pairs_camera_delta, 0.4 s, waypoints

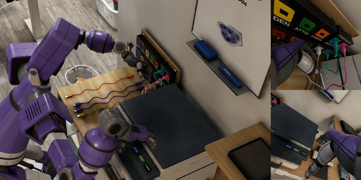R 0 207 1510, -5 70 71, 92 -24 30, 96, tips 15 -12 123, 21 106 124, 4 106 125, -13 107 122. L 59 -57 2168, 28 89 -37, -75 -4 -66, 14, tips 15 -26 125, 15 -68 125, 7 -43 74, -10 -40 66. Base. Camera 1675, 4 -70 -71

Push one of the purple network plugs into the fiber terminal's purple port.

R: position x=+1 y=+1 z=+0 rotation rx=+0.0 ry=+0.0 rz=-0.1 | L: position x=-21 y=+10 z=+24 rotation rx=+19.8 ry=+21.4 rz=+2.0 grip=+1 thumb thumb_x=+0 thumb_y=+0 thumb_z=+0 index index_x=-1 index_y=+0 index_z=+0 ring ring_x=+0 ring_y=+0 ring_z=+0 | base forward=+0 left=+1 turn_left=+0.0
